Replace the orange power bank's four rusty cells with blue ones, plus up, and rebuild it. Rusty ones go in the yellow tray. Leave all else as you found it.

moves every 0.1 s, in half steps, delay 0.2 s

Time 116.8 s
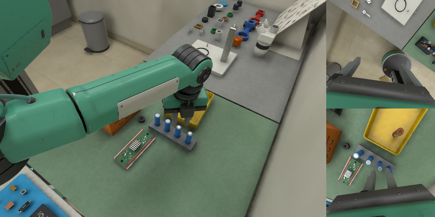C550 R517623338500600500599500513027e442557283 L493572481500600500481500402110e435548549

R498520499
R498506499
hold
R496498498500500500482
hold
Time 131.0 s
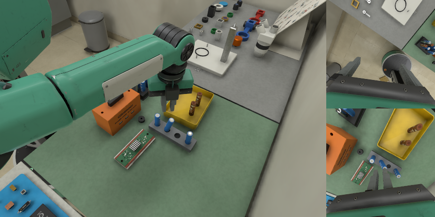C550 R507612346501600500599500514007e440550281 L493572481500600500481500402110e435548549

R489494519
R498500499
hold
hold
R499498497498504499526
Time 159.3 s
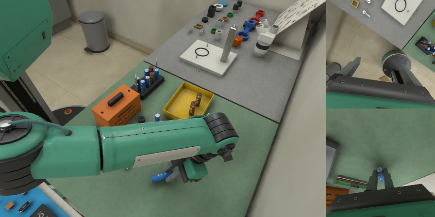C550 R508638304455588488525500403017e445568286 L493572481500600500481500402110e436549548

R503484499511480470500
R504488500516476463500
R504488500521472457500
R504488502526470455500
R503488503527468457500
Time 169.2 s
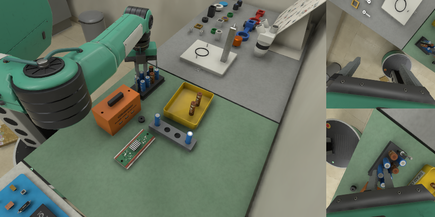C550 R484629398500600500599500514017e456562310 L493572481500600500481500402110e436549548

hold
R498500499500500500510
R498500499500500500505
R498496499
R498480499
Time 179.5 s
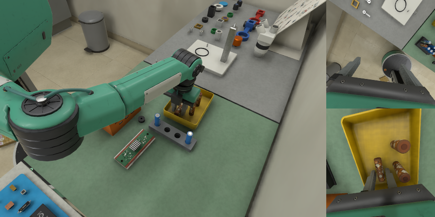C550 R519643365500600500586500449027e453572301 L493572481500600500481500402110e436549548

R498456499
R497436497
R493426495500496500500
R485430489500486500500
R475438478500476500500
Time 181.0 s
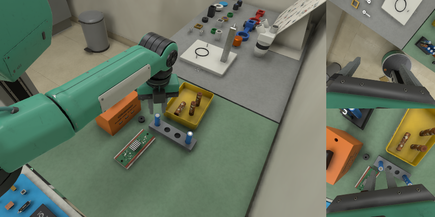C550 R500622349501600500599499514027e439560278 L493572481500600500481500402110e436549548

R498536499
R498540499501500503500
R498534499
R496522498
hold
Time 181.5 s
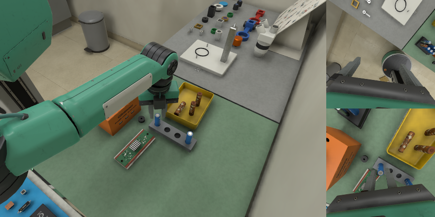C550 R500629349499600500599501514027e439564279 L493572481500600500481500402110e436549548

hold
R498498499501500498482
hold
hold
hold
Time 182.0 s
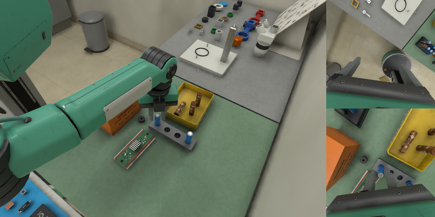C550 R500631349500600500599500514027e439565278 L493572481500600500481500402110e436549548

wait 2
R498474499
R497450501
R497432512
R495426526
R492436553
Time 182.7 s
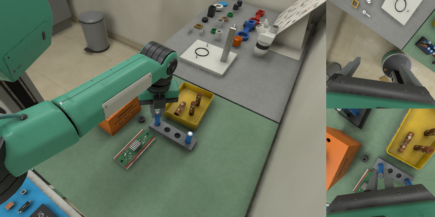C550 R500626349500600500599500514017e439563278 L493572481500600500481500402110e436549548

R489456576e534472552
R488474593
R486488598
R486496598
R486496598
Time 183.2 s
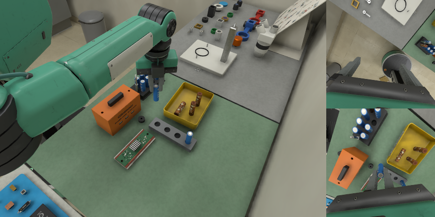C550 R498612366500600500599500514017e445555289 L493572481500600500481500402110e436549548

R486496597
R487498590
R489504571
R491508546
R493506521
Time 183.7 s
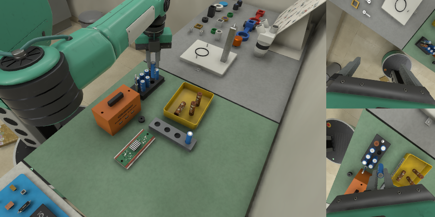C550 R495611393500600500599500514017e455554308 L493572481500600500481500402110e436549548

hold
hold
hold
R498516499
R498536499
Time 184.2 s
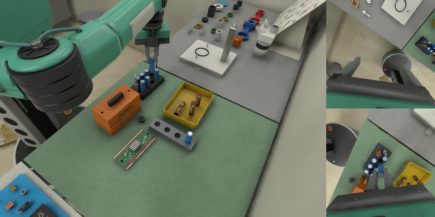C550 R494613400500600500599500514017e457555313 L493572481500600500481500402110e436549548

R496548498
R496548498
R496536498
R498524499
R496518498
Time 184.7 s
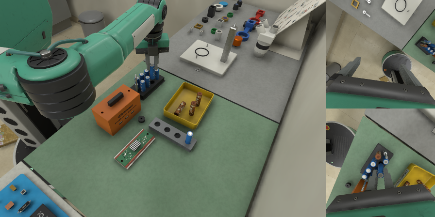C550 R494623400500600500599500514017e457561314 L493572481500600500481500402110e436549548

R496518498
R499520497e502508505
R499522497e502508505
R498512499
hold
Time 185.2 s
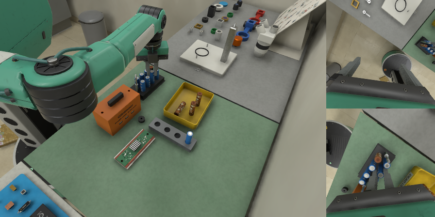C550 R494629400500600500599500514017e458564314 L493572481500600500481500402110e436549548

hold
R498498499500500500510
R498498499500500500505
hold
hold
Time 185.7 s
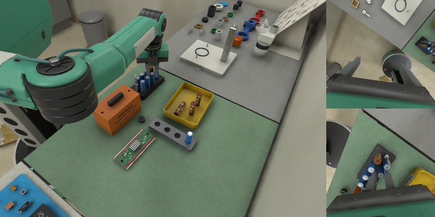C550 R494631400500600500599500514027e458564314 L493572481500600500481500402110e436548548

R496496498
R496476498500502500500
R498456499500506500500
R499448502500516500500
R498448504500526500500
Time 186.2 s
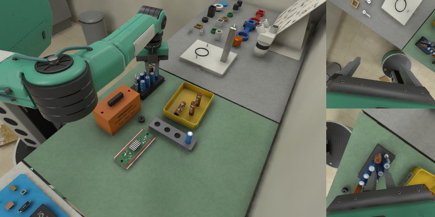C550 R494628400500600500599500513022e458563314 L493572481500600500481500402110e436548548

R498458506498534499500
R496470509498544499500
R496478514500566500500
R495484515500586500500
R494494519500596500500
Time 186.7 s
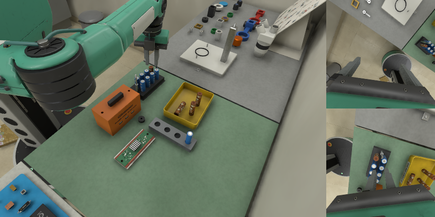C550 R494618402500600500599500485022e457556316 L493572481500600500481500402110e436548548

R496502520500598500500
R496508518498592499500
R495512515498580499500e502490520
R495512511500560500500e503498514
R497512507501542498500e502504510
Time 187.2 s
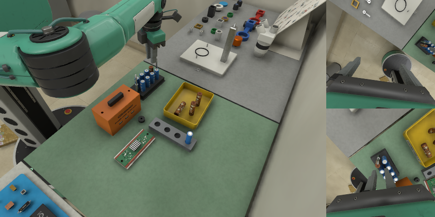C550 R493617407500600500546500411022e458554320 L493572481500600500481500402110e436548548

R496518505501530498500
R497522503500522500500
R497514501500512500500
R498504499
hold
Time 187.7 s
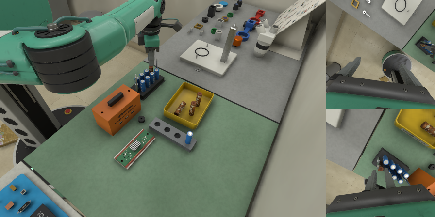C550 R492622409500600500515500401022e459554323 L493572481500600500481500402110e436549548

hold
R497514497
R497532497
R496536498
R498532499
R498518499
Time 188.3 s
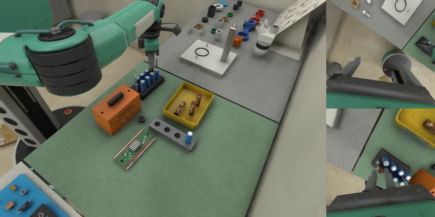C550 R492626409500600500514500401022e459557323 L493572481500600500481500402110e436549548

hold
hold
R496498498500500500487
hold
hold
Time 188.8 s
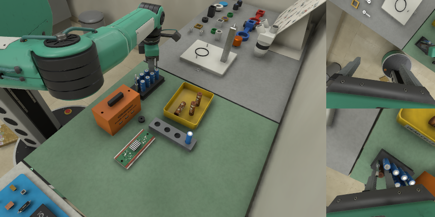C550 R492631409500600500514500401022e459559323 L493572481500600500481500402110e436549548

hold
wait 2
R498476499
R498450499
R499430497
R499418497
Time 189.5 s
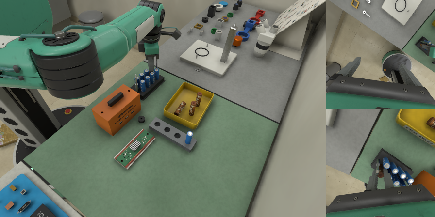C550 R492628409500600500514500401017e459558323 L493572481500600500481500402110e436549548

R499414497
R502414496
R511418490
R523428477
R544458460
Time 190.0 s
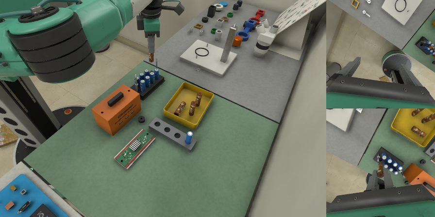C550 R493608409500600500513500401017e457547322 L493572481500600500481500402110e436549548

R561488444
R572512435
R572526435
R571530437
R568534438
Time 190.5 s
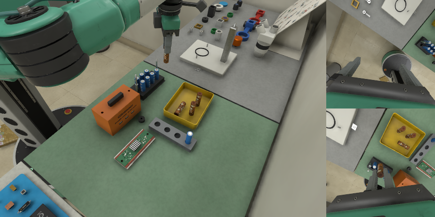C550 R509600396499600500513500401017e456545318 L493572481500600500481500402110e436549548

R559546445
R549560453
R533570469
R518574484
R506570492
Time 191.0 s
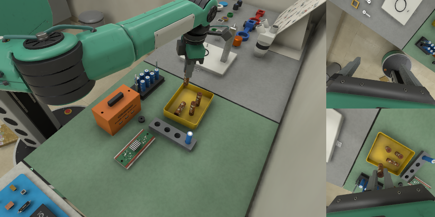C550 R526614381499600500513500401017e457554317 L493572481500600500481500402110e436549548

R499558497
R496544498
R496530498
R498512499
hold
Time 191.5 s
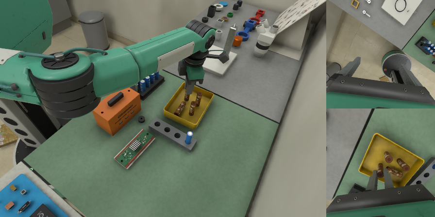C550 R527630380500600500514500401017e458564317 L493572481500600500481500402110e436549548

hold
hold
R498504499500500500510
hold
hold
hold
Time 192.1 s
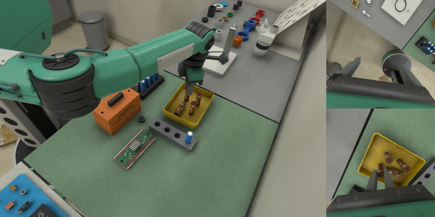C550 R527631380500600500514500401027e458565317 L493572481500600500481500402110e436549548

R495482496
R496458494
R496442479
R496436455
R494450428
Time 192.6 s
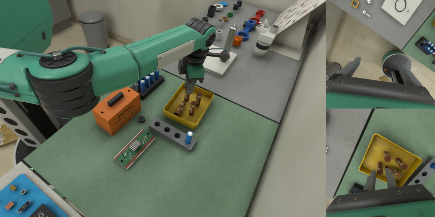C550 R527628379500600500513500401027e458563317 L493572481500600500481500402110e436549548

R492474407e475480437
R493494396e472492433
R492500392
R491506396
R493508396
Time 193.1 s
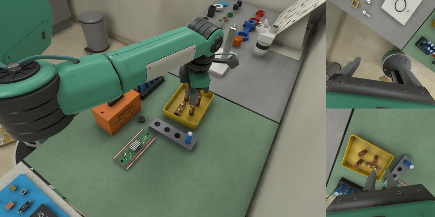C550 R526618356500600500513500401027e452556301 L493572481500600500481500402110e436549548

R493510412
R496512435
R497510462
R498504484500500500500
hold
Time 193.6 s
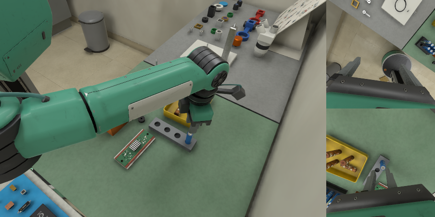C550 R525621333500600500513500401027e445559286 L493572481500600500481500402110e436549548

R497498501
hold
hold
R497518497
R497538497
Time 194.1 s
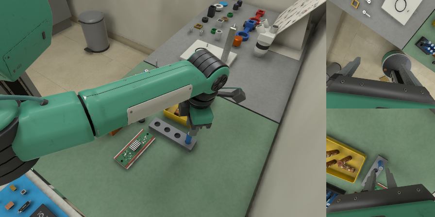C550 R525621332500600500514500401027e444559286 L493572481500600500481500402110e436549548

R498544499
R498536499
R498520499
R496506498
hold
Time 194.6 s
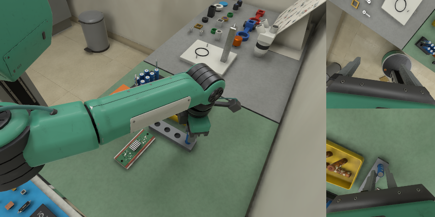C550 R525631332500600500514500401027e444563286 L493572481500600500481500402110e436549548

R496498498500500500482
hold
hold
hold
hold
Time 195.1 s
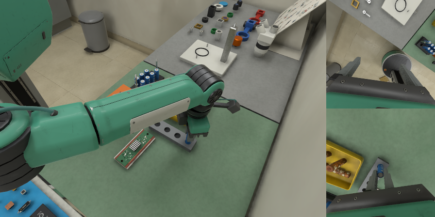C550 R525631332500600500514500401017e444564286 L493572481500600500481500402110e436549548

hold
R498476499
R497450501
R494432508
R489426521
R479428543
R470440563
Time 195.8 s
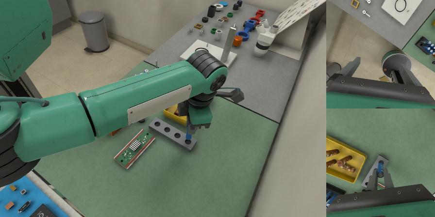C550 R524620334500600500514500401017e444560286 L493572481500600500481500402110e436549548

R466460579e509474524
R462474588e515480531
R459480589e516484533
R458480591
R458480591
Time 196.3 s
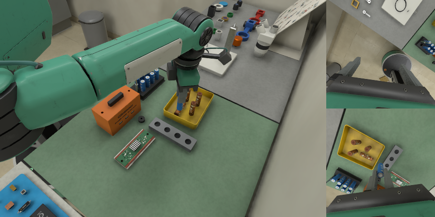C550 R516608354500600500514500401017e446551290 L493572481500600500481500402110e436549548

R459480589
R459480589
R459482589
R459482589
R459482589
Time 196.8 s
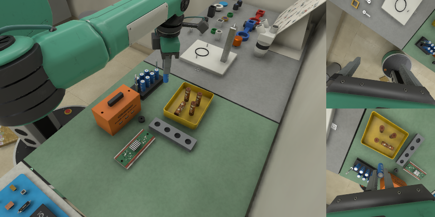C550 R505603379500600500514500401017e451547301 L493572481500600500481500402110e436549548

R459488589
R460498587
R467524571
R477548549
R485554524
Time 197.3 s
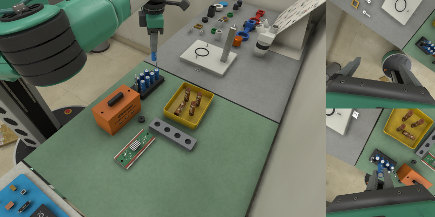C550 R494602404500600500514500401017e456544317 L493572481500600500481500402110e436549548

R492544508
R496524500
hold
hold
hold
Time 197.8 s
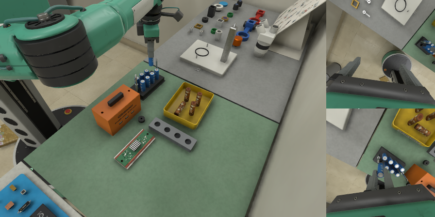C550 R492613409500600500514500401017e458550323 L493572481500600500481500402110e436549548

hold
hold
R499496497
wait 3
R498518499
R496536498
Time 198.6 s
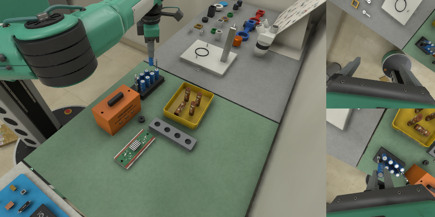C550 R492612409500600500514500401017e458550322 L493572481500600500481500402110e436549548

R496548498
R496548498
R496538498
R498524499
R498518499e502508505
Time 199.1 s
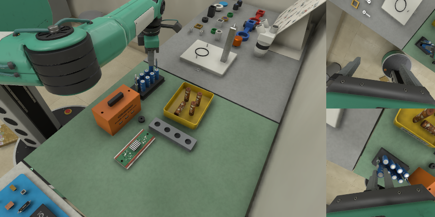C550 R492624409499600500514500401017e459555323 L493572481500600500481500402110e436549548

R498518499e502508505
R498520499e502510505
R496522498
R496512498
hold
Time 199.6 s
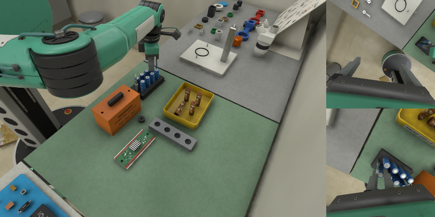C550 R492630409500600500514500401017e459558323 L493572481500600500481500402110e436549548

R498498499
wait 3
R497498497501500498510
R497498497501500498505
R498498499500500500500
hold
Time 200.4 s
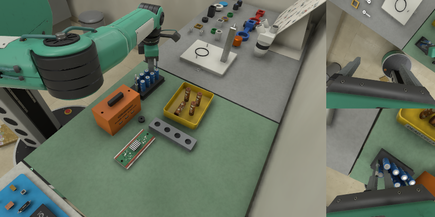C550 R492631409500600500514500401017e459559323 L493572481500600500481500402110e436549548

R498486499
R499464497
R498442490500498500540
R496430479500494500540
R494434458500488500540
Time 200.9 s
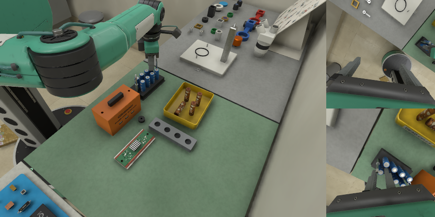C550 R492626409500600500514500401022e459557323 L493572481500600500481500402110e436549548

R490450432500482500527
R488470412500478500500
R488490403500474500500
R487502399500472500500
R487504399500472500500
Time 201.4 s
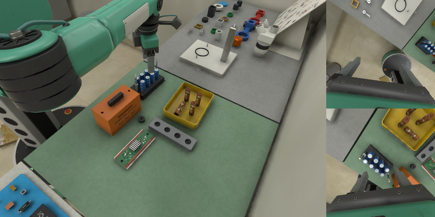C550 R490613393500600500529500404071e454549309 L493572481500600500481500402110e436549548

R487502399500472500500
R485504400499472502500
R487504400499474502500
R487502399500472500500e446506429
R487502400500472500500e443504431
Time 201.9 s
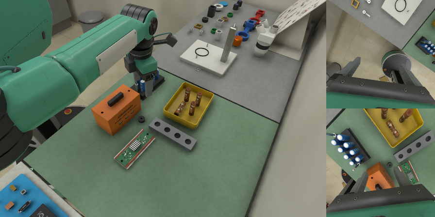C550 R487614365500600500554500416071e443552285 L493572481500600500481500402110e436549548

R487502400500474500500e444510439
R488512403500474500500e444518443
R488526408500474500500e447520451
R491542424500480500500
R494560449500486500500
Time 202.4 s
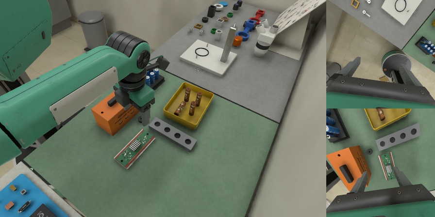C550 R484617337500600500574500432071e427555266 L493572481500600500481500402110e436549548

R495564472500492500500
R497554488
R497534497
R497512501
hold
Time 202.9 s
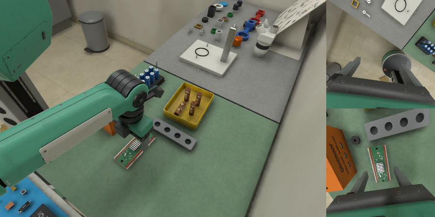C550 R484632327500600500580500440071e420562260 L493572481500600500481500402110e436549548

R498498499
hold
hold
hold
R499498502
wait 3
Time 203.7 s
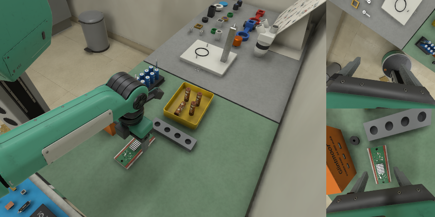C550 R484633328500600500580500440071e420563260 L493572481500600500481500402110e436549548

R496522498
R496544500
R496550500
R498542499
R498524499e508508506
Re507498505
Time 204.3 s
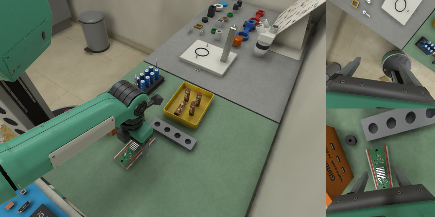C550 R483641328500600500580500440071e421567261 L493572481500600500481500402110e436549548

hold
R498498499500500500475
hold
hold
hold
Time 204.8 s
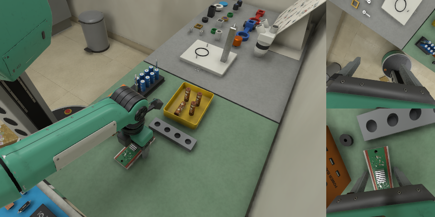C550 R484644328500600500580500440064e421568261 L493572481500600500481500402110e436549548

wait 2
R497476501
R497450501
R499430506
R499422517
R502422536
